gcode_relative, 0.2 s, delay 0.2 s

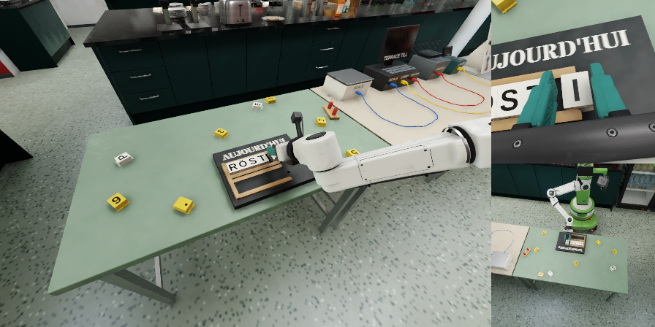R 869 -163 69, 77 -9 -63, -12 -99 0, 41. Base. Head -29 47. Camera 512 156 495, 60 -33 -73, -48 -87 0

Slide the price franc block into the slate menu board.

G91 G1 X13.5 Y-46.1 Z8.9 A0.1 B-0.4 C-4.0 S51.7
